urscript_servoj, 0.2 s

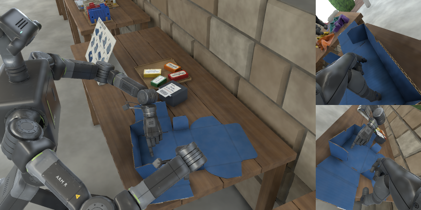R joints 60 50 -52 83 103 -76 -64, 507 -243 137, 7 6 -100, 9 99 7, 30, tips 16 16 107, 16 78 108, 6 44 74, -10 40 66, -22 39 60. L joints 58 30 -73 91 85 -60 -43, 425 23 19, 0 0 -100, 5 100 0, 70, tips 18 9 123, 16 -107 123, 6 -44 74, -10 -40 66, -21 -39 60. Torso joints 294. Base. Camera 322 -920 973, 13 78 -61, 98 -20 -6
servoj([1.0486, 0.8738, -0.9027, 1.4401, 1.7915, -1.3297, -1.1085]) # right
rq_move(175) # right
set_thumb([0.016, 0.016, 0.107]) # right
set_index([0.016, 0.078, 0.108]) # right
set_middle([0.006, 0.044, 0.074]) # right
set_ring([-0.010, 0.040, 0.066]) # right
set_little([-0.022, 0.039, 0.060]) # right
servoj([1.0089, 0.5267, -1.2790, 1.5944, 1.4805, -1.0429, -0.7454]) # left
rq_move(70) # left
set_thumb([0.018, 0.009, 0.123]) # left
set_index([0.016, -0.107, 0.123]) # left
set_middle([0.006, -0.044, 0.074]) # left
set_ring([-0.010, -0.040, 0.066]) # left
set_little([-0.021, -0.039, 0.060]) # left
set_torso([0.294])
set_base([0.000, 0.000, 0.0000])

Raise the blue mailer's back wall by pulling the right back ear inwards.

servoj([1.1383, 0.7290, -0.9397, 1.3080, 1.6974, -1.3440, -1.1297]) # right
rq_move(176) # right
set_ring([-0.010, 0.040, 0.067]) # right
set_little([-0.021, 0.039, 0.060]) # right
servoj([1.0403, 0.4351, -1.2669, 1.4396, 1.5129, -1.0621, -0.8161]) # left
rq_move(64) # left
set_thumb([0.015, 0.012, 0.123]) # left
set_index([0.015, -0.106, 0.124]) # left
set_base([0.000, 0.000, 0.0003])
